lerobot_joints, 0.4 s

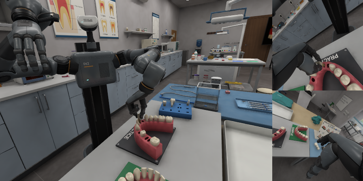R joints 62 74 -18 116 77 -103 47, 547 -260 365, 0 0 -100, 100 0 0, 96, tips 17 -13 122, 29 106 123, 6 107 125, -18 107 121. L joints 90 41 -81 72 129 -83 -94, 594 55 97, 14 4 -99, 73 67 13, 0, tips 16 -34 123, 24 -57 125, 6 -45 63, -13 -42 57. Torso joints 607. Base. Camera 1055 -202 410, -83 45 -33, 49 87 -5
{"right_j1.pos": 62.0, "right_j2.pos": 73.6, "right_j3.pos": -18.1, "right_j4.pos": 115.7, "right_j5.pos": 76.8, "right_j6.pos": -102.6, "right_j7.pos": 47.3, "right_grip.pos": 100, "right_thumb_x.pos": 16.8, "right_thumb_y.pos": -12.7, "right_thumb_z.pos": 121.9, "right_index_x.pos": 29.1, "right_index_y.pos": 106.0, "right_index_z.pos": 123.5, "right_middle_x.pos": 5.6, "right_middle_y.pos": 107.0, "right_middle_z.pos": 124.6, "right_ring_x.pos": -18.0, "right_ring_y.pos": 106.8, "right_ring_z.pos": 121.1, "left_j1.pos": 90.4, "left_j2.pos": 41.1, "left_j3.pos": -81.0, "left_j4.pos": 71.8, "left_j5.pos": 128.6, "left_j6.pos": -83.2, "left_j7.pos": -93.7, "left_grip.pos": 0, "left_thumb_x.pos": 16.2, "left_thumb_y.pos": -34.3, "left_thumb_z.pos": 123.2, "left_index_x.pos": 24.4, "left_index_y.pos": -57.3, "left_index_z.pos": 124.5, "left_middle_x.pos": 5.6, "left_middle_y.pos": -45.0, "left_middle_z.pos": 63.5, "left_ring_x.pos": -13.5, "left_ring_y.pos": -42.1, "left_ring_z.pos": 56.7, "t1.pos": 607.4, "forward.pos": 0.0, "left.pos": 0.0, "turn_left.pos": 0.0}

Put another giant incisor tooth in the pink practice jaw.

{"right_j1.pos": 61.9, "right_j2.pos": 73.6, "right_j3.pos": -18.1, "right_j4.pos": 115.7, "right_j5.pos": 76.8, "right_j6.pos": -102.6, "right_j7.pos": 47.3, "right_grip.pos": 100, "right_thumb_x.pos": 16.8, "right_thumb_y.pos": -12.7, "right_thumb_z.pos": 121.9, "right_index_x.pos": 29.1, "right_index_y.pos": 105.9, "right_index_z.pos": 123.5, "right_middle_x.pos": 5.6, "right_middle_y.pos": 107.0, "right_middle_z.pos": 124.6, "right_ring_x.pos": -18.0, "right_ring_y.pos": 106.8, "right_ring_z.pos": 121.1, "left_j1.pos": 88.9, "left_j2.pos": 40.5, "left_j3.pos": -81.2, "left_j4.pos": 71.7, "left_j5.pos": 127.5, "left_j6.pos": -82.1, "left_j7.pos": -94.2, "left_grip.pos": 0, "left_thumb_x.pos": 19.5, "left_thumb_y.pos": -44.4, "left_thumb_z.pos": 120.2, "left_index_x.pos": 23.4, "left_index_y.pos": -47.5, "left_index_z.pos": 120.8, "left_middle_x.pos": 5.6, "left_middle_y.pos": -45.1, "left_middle_z.pos": 63.5, "left_ring_x.pos": -13.3, "left_ring_y.pos": -41.4, "left_ring_z.pos": 57.5, "t1.pos": 607.4, "forward.pos": 0.0, "left.pos": 0.0, "turn_left.pos": 0.0}
